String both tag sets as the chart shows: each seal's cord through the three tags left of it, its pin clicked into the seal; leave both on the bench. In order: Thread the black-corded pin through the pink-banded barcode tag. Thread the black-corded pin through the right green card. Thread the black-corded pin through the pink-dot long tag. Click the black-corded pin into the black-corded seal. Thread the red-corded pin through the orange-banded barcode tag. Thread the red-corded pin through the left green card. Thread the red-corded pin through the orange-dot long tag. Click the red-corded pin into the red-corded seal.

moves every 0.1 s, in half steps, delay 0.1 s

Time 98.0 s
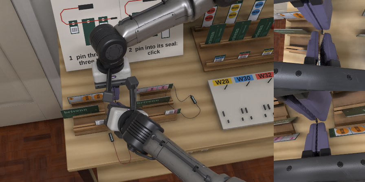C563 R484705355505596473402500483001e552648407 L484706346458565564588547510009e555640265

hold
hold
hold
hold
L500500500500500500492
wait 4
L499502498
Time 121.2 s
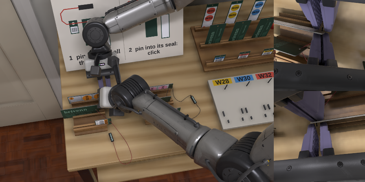C563 R477718364511578438402500482007e543648414 L478717355460587530592538513002e551646289

hold
hold
hold
hold
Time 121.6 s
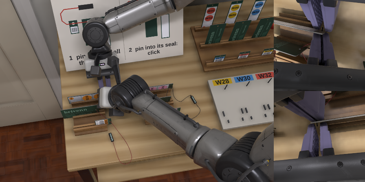C563 R477718364511578438402500482007e543648414 L477717355460587530592538513002e551646289

hold
R500500500500500500492
hold
hold
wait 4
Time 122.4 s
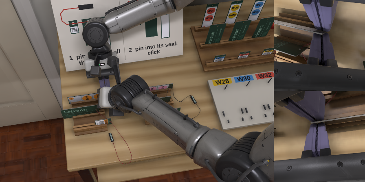C563 R477718364511578438402500482001e543648414 L477717355460587529592537513002e551646289

hold
hold
hold
hold
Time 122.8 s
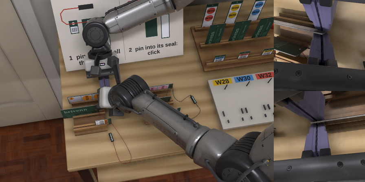C563 R477718364511578438402500482001e543648414 L477717355460587530592537513002e550646289

hold
hold
L500500500500500500514
L500500500500500500507
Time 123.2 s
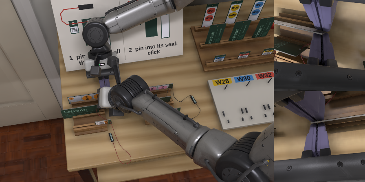C563 R477718364511578438402500482001e543648414 L477717355460587530592537513002e550646289

hold
hold
hold
R499500504
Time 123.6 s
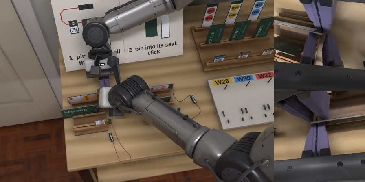C563 R477718364511577438402500482001e543648414 L477717355460587530592537513016e550646289

R498500507 L501500498
R499502511 L501498496
R499502511 L502498491e499498488
R497502513 L502496493e497498488
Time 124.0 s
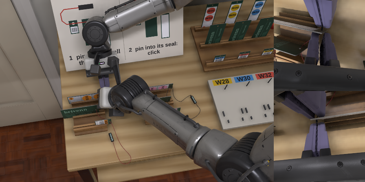C563 R477718365511578438402500482001e543648415 L477717355460587530592538513008e551646288

R497500513504504499500 L502492493
R507500517518520497500 L505474495
R518498520533538493500 L512456491502500499500
R526498520543546490500 L520446482509500494500
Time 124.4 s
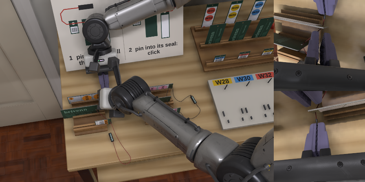C563 R476718368509581441401502488001e545648415 L478714353460587530592538513008e551645286

R524498520545550490500 L524450473515500488500
R527502522545550492500 L518464466522500482500e499482434
R534508524545550490500 L515482463525500477500
R538512525545550490500 L507492457525498477500
